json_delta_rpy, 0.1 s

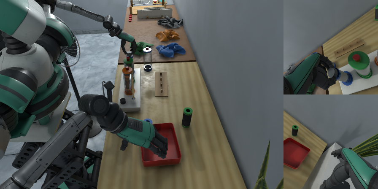R 421 -251 304, 0 0 -100, 100 0 0, 96, tips 15 -12 123, 21 106 124, 4 106 125, -13 107 122, -28 104 102. L 334 515 192, -1 0 -100, -99 -13 1, 27, tips 14 -25 124, 21 -67 125, 4 -67 125, -12 -61 122, -27 -63 109. Base. Camera 440 -583 806, -3 75 -66, 100 0 -4

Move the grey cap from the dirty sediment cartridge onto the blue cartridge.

{"left": {"position": {"x": 0.1, "y": -0.1, "z": -0.3}, "grip": 0.12}}
